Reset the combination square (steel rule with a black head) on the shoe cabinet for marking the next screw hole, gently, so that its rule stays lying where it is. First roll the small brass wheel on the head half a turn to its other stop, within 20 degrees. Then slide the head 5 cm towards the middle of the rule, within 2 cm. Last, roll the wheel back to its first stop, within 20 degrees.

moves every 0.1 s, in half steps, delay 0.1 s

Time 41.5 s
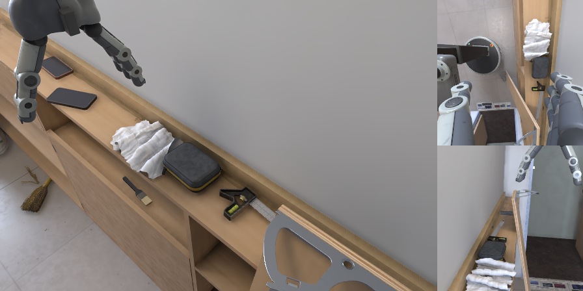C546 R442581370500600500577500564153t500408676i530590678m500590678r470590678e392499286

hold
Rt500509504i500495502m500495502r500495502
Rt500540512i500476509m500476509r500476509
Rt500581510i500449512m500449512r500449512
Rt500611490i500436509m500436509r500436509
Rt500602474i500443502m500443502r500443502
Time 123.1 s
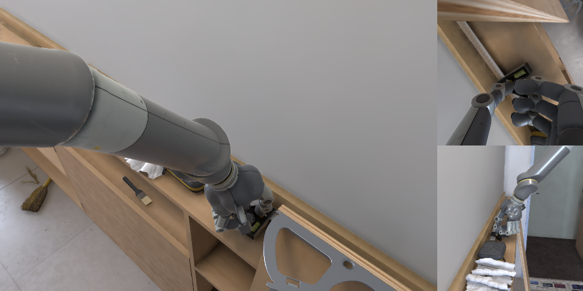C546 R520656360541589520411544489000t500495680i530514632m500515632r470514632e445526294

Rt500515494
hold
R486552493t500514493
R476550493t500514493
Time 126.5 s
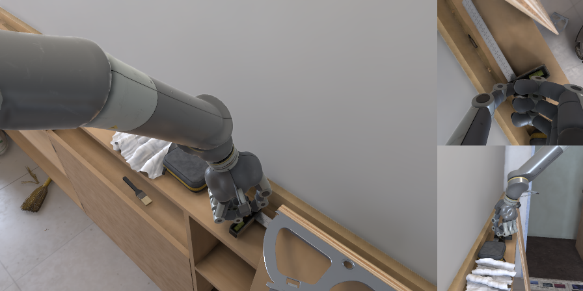C546 R519656364539592507409539484000t500500676i530514632m500515632r470514632e446529300

R503500502500500500500
R500500500
hold
R501500498
R508498498
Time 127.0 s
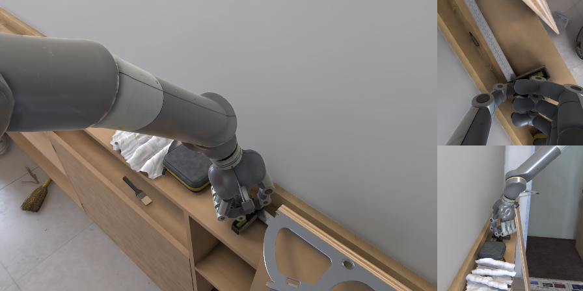C546 R520657365538592507409539484000t500500676i530514632m500515632r470514632e447530300

R517500497
R522500496
R519500496
R508496498
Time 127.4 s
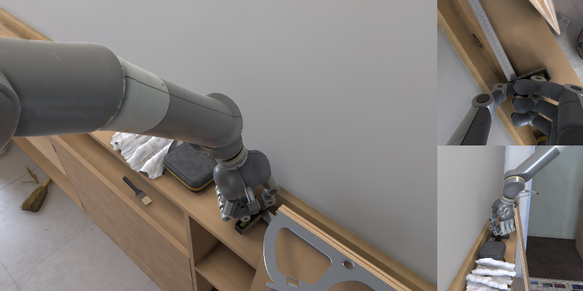C546 R524656365538592507409539484000t500500676i530514632m500515632r470514632e448531300

R498492499
R490486500
R483484503500502500500
R479490510498512499500
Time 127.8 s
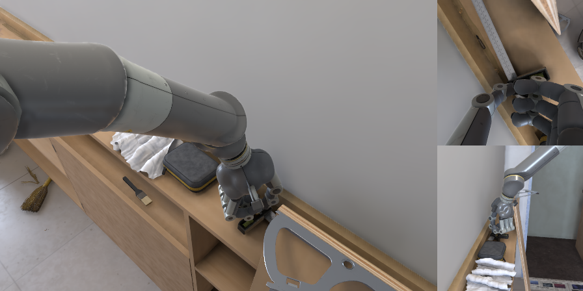C546 R524655364539592507409539484000t500500676i530514632m500515632r470514632e448531299

R478498514497520498500
R486500510497514498500
R495498504
hold
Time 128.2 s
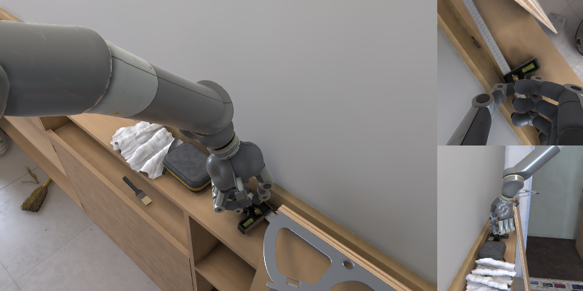C546 R520654367540592502409540492000t500500676i530514632m500515632r470514632e445529304

hold
hold
R500500500
hold
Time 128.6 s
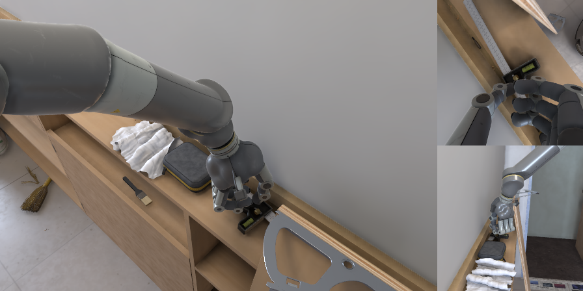C546 R520653367540592501409540492000t500500676i530514632m500515632r470514632e445529304

R500502493507500500500
R501504484519502501500
R501506477528502502500
R501506474530500501500
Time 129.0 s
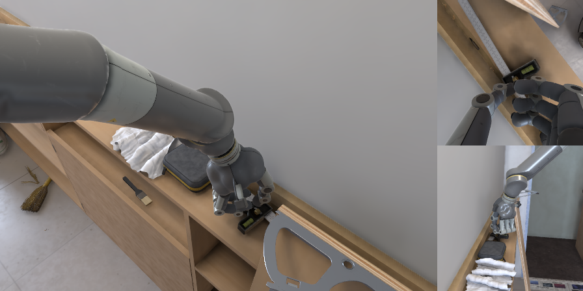C546 R520654365540591510409540497000t500500676i530514632m500515632r470514632e445528301

R498510482523500501500
R498520492
R499530497
R498534496502500501500
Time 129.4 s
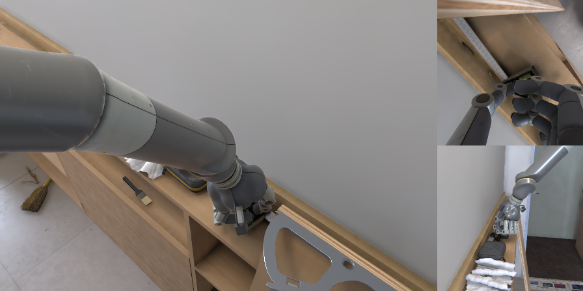C546 R521656362540589522409540503000t500500675i530514632m500515632r470514632e446526293

R496540492505500503500
R498540492508500503500
R498538492509500504500t500502501
R497538493508500506500
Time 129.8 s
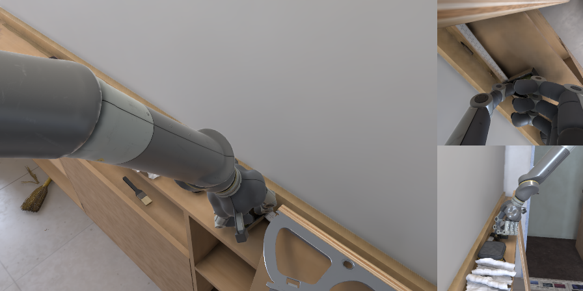C546 R521657361541587528409541505000t500498675i530514632m500515632r470514632e446526293

R497530493505500506500t500503501
R501518496
R502506497497502505500
R503492499495502504500t500503500
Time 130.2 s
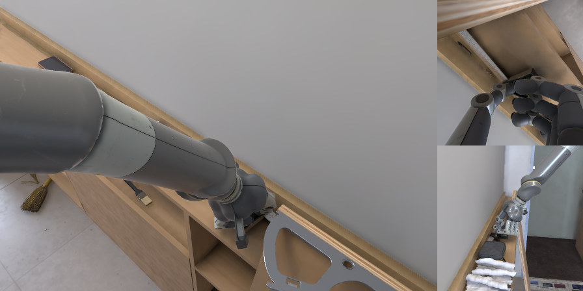C546 R521657361540586532408540507000t500499676i530514632m500515632r470514632e447526289

R501486506490500500500
R498486513479500498500t500501500
R494492520472500498500t500499500
R495494521472500498500
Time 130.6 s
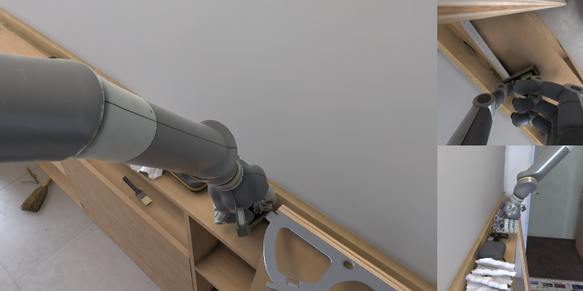C546 R521655362540589523408540503000t500501676i530514632m500515632r470514632e446526290

R496494519472500498500
R496494519471502497500
R496496517478502497500
R499498509489500498500
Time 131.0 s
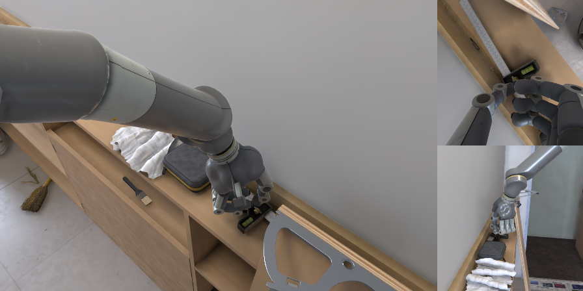C546 R520654366541591504409541495000t500500676i530514632m500515632r470514632e445528301

R501498498
R499498497
hold
hold
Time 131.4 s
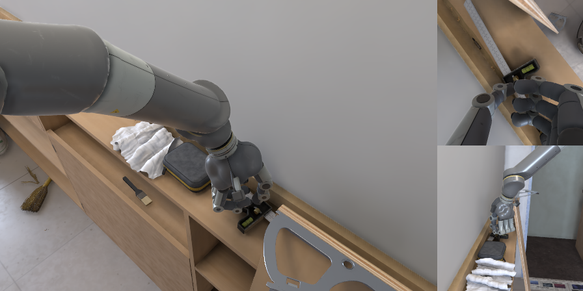C546 R520653367542591501409542494000t500500676i530514632m500515632r470514632e444529304

hold
R499506487498500496500
R498514482496500492500
R496526485496500495500
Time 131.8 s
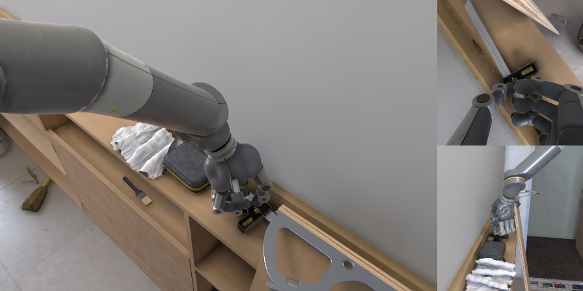C546 R520654365543590500410543493000t500500676i530514632m500515632r470514632e444529304

R498534489
R498540489
R500552486
R503554485
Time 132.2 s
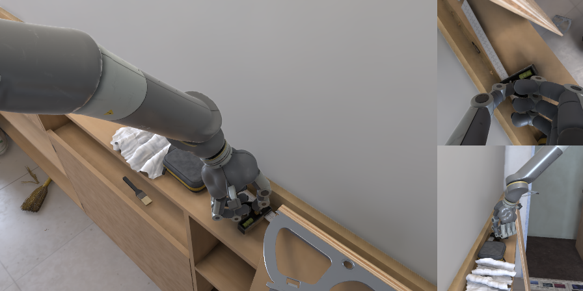C546 R519656364546589500412546493000t500499676i530514632m500515632r470514632e443529306

R504552483t500502500
R505552482505502506500t500503501
R504548483510502507500t500503502
R501536488507502507500
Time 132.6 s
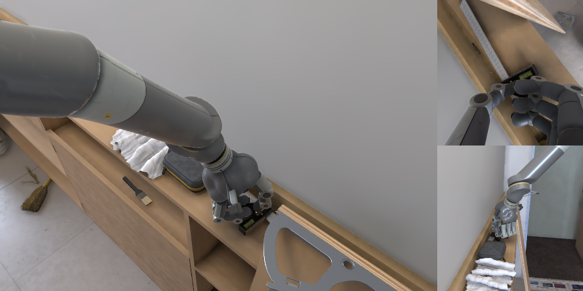C546 R520657363547588504412547495000t500498674i530514632m500515632r470514632e443528305

R501522496
R502506501498500506500t500504501
R503492507
R502486518494500505500
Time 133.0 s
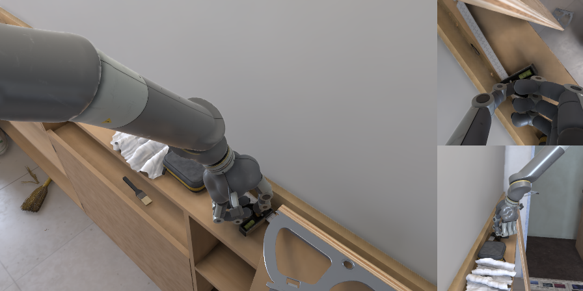C546 R520656362545589505411545496000t500500676i530514632m500515632r470514632e443527302

R501484527491500506500t500501500
R498490521t500499500
R498496506499500502500
Rt500498500
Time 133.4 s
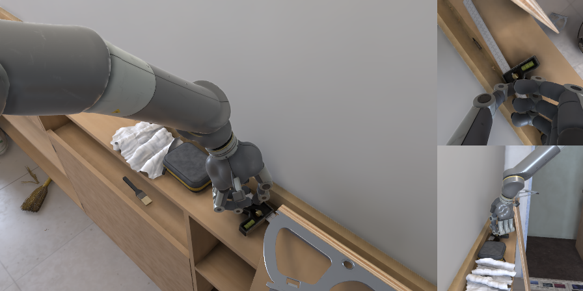C546 R520654367542591501409542494000t500501676i530514632m500515632r470514632e444529304

hold
hold
R499508487498502496500
R499514473495502494500
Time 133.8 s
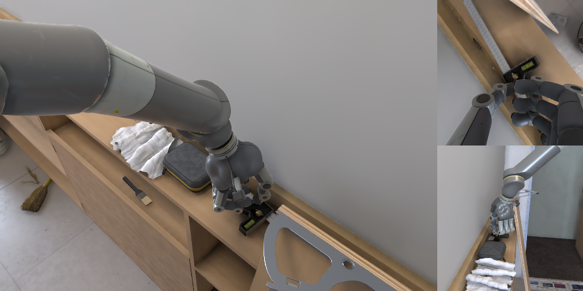C546 R520653366542591501410542494000t500500676i530514632m500515632r470514632e445529304

R497526479496502495500
R499534487
R498540492
R499552487
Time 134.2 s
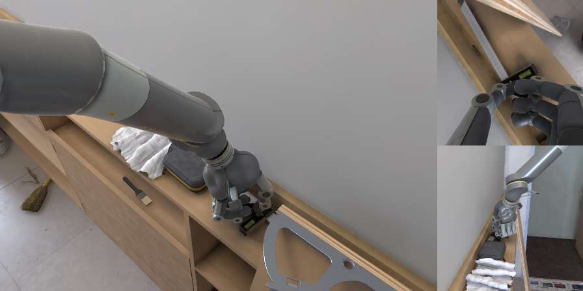C546 R520656363546589499411546494000t500499676i530514632m500515632r470514632e443529306

R500554486
R503552485t500503500
R503552485502502508500
R504550483507502507500t500503501
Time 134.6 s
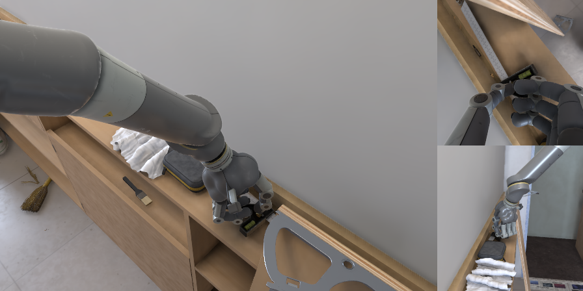C546 R520657362547588500412547494000t500498675i530514632m500515632r470514632e443529306

R501548484513500509500t500503501
R501544484519500511500t500504502
R501542484521500512500t500504502
R500540486520500514500t500504502
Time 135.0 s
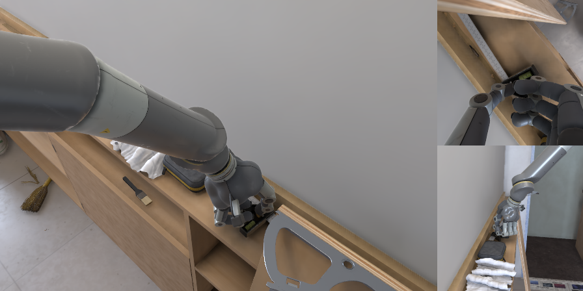C546 R521657361545588513411545500000t500499675i530514632m500515632r470514632e444527300

R501542488517500511500t500504502
R500542490513500509500
R498542492510500507500t500504502
R498540492507502507500
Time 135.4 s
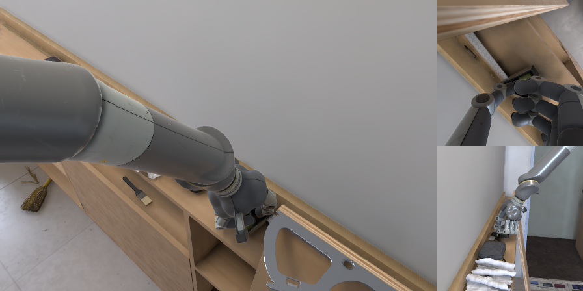C546 R521656360542587526409542506000t500500676i530514632m500515632r470514632e446526292

R498530496503502507500
R499518502t500503500
R501502506t500502500
R502490508493500503500t500503499
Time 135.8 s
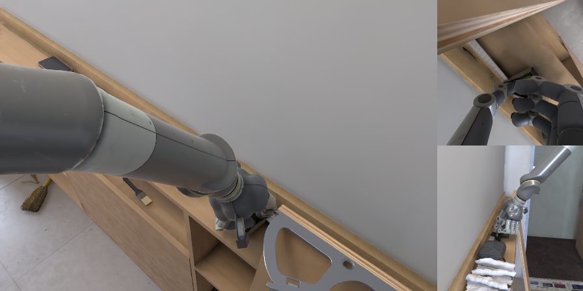C546 R521656359541587528409540508000t500500678i530514632m500515632r470514632e447526289

R500486517480500501500t500503499
R496488527470500499500t500500498
R494494530463500497500t500498498
R495494528463500497500
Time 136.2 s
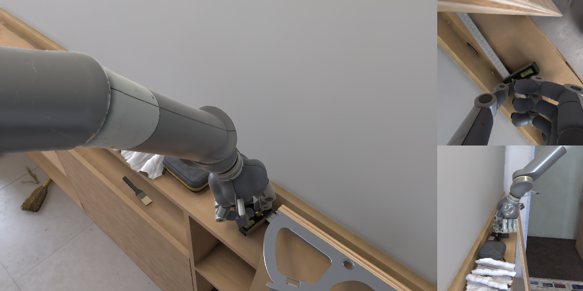C546 R521654363540591513409541501000t500503676i530514632m500515632r470514632e447527293

R496494517478500497500t500498500
R498496506
hold
hold
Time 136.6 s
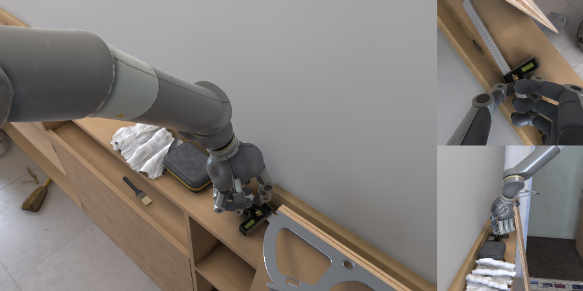C546 R521653366542591501409542495000t500500676i530514632m500515632r470514632e446530302

hold
R498500499
R498500496498500499500
R498506489495500497500
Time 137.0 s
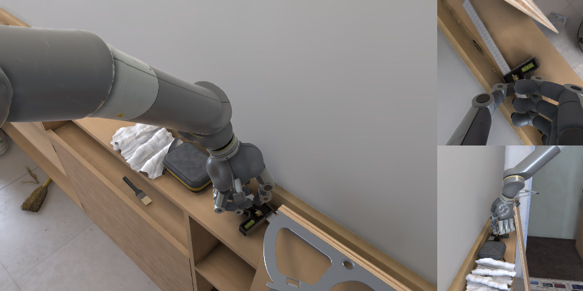C546 R521653365542591501409542495000t500500676i530514632m500515632r470514632e446530302

R496514481495502494500
R495526482
R496534488
R498540489
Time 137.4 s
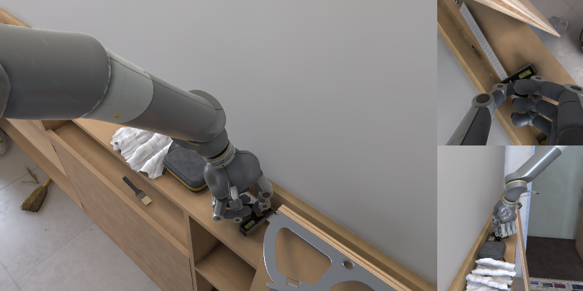C546 R520656362545589499411545495000t500500675i530514632m500515632r470514632e445529304

R499552487499500502500
R502552487
R502552487t500502501
R503550485501502506500
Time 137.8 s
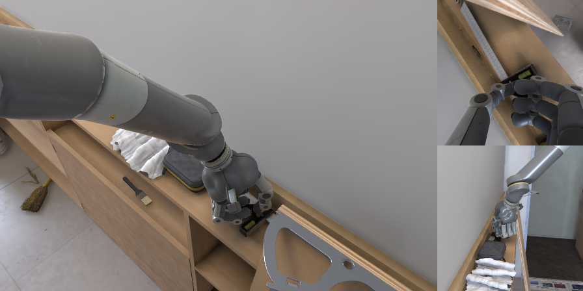C546 R520657362547588500412547494000t500498674i530514632m500515632r470514632e444529305

R502550482507502507500
R502548482515500510500t500503502
R503544485519500511500
R503542485521502512500
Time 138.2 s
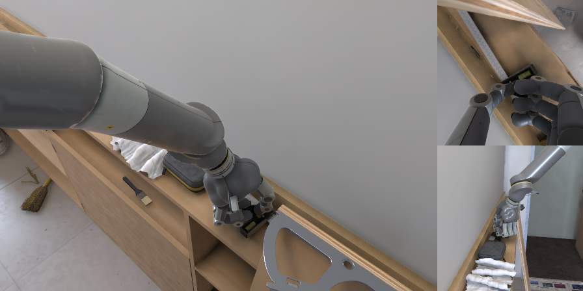C546 R521657361546588508411546498000t500499674i530514632m500515632r470514632e445528301

R502542487521500512500t500504502
R501542488517500511500
R500542490513500509500t500503503
R500544490512500508500
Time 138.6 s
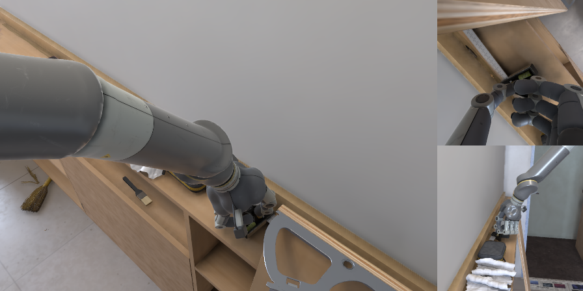C546 R521656360542588522410542505000t500501675i530514632m500515632r470514632e447527292

R498542492510500507500t500501503
R501534496505502506500
R500520500
R502506504497500505500t500500501
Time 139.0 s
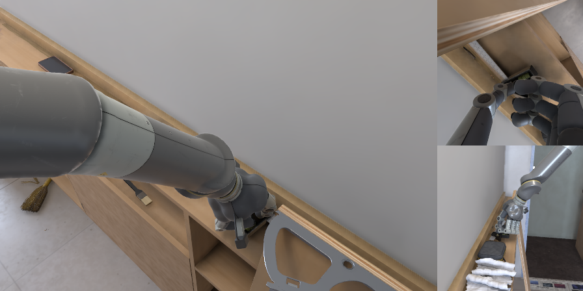C546 R521656359541587528409541508000t500500678i530514632m500515632r470514632e447526288

R503494507492500504500t500502500
R500490517480500501500
R496488527470500499500t500500499
R493492532463500497500t500499498
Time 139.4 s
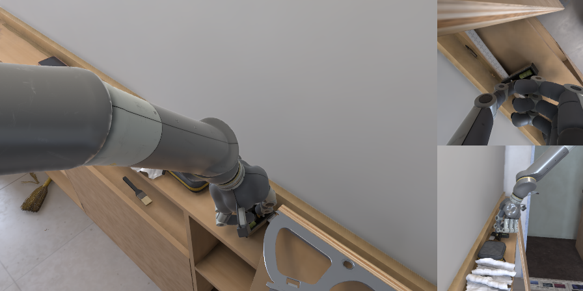C546 R521655361540590519408540503000t500502678i530514632m500515632r470514632e448527288

R495494528465500495500
R498496518478500497500
R498496506
hold
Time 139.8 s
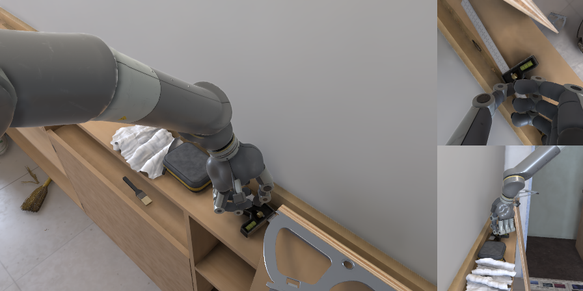C546 R521654366542591501409542495000t500501676i530514632m500515632r470514632e447530300

hold
hold
R500500500
hold
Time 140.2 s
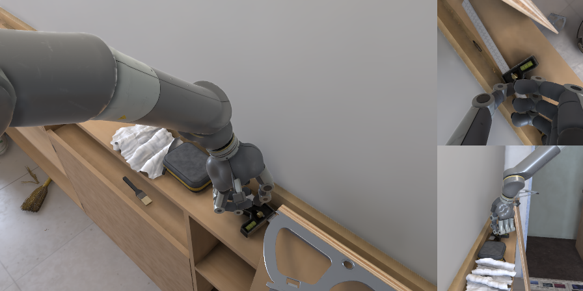C546 R521653365542591501409542495000t500500676i530514632m500515632r470514632e447530301

hold
hold
R499500497
R499500497
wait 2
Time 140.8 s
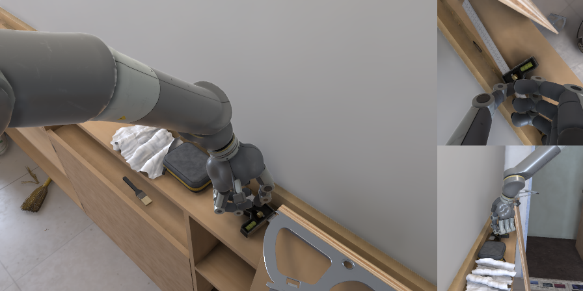C546 R521653365542591501409542495000t500500676i530514632m500515632r470514632e447530301

R501506488495504497500
R503516478495506494500
R500528483496504495500
R499534487
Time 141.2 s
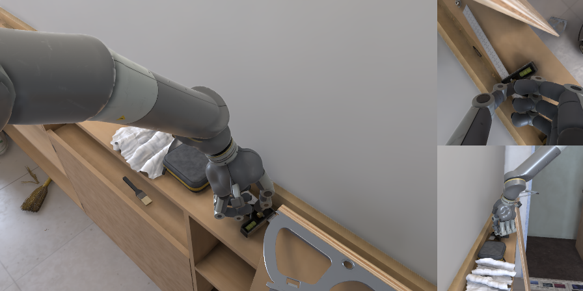C546 R521656362544590497410544496000t500500676i530514632m500515632r470514632e446530302

R497542491
R497554486
R500556486
R503554485t500502501
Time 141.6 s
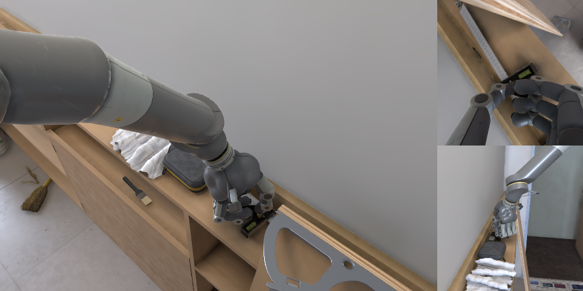C546 R521657362547588498412547497000t500498675i530514632m500515632r470514632e446530304

R505504503499500502500
hold
Rt500502501
hold
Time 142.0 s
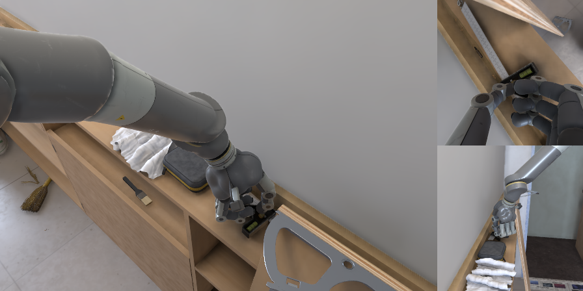C546 R522656362547588498412547496000t500499676i530514632m500515632r470514632e445530304

hold
R501506498t500502500
R501504498
R501502498
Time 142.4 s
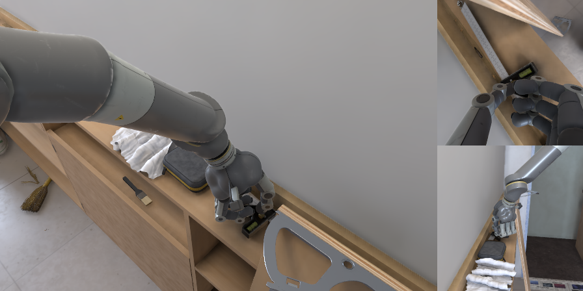C546 R522656362547588498412547496000t500500677i530514632m500515632r470514632e445530304

Rt500502499
R498500499
R498496499
R500490507504500505500t500501499
